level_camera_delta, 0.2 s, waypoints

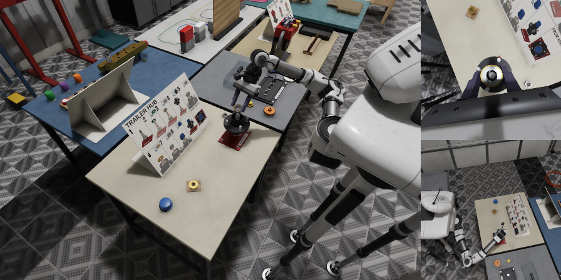R 123 731 807, -35 87 -36, -72 0 69, 47. Base. Camera 944, 0 77 64, 100 0 0

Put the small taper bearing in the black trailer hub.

R502509498499500500487 B500500500
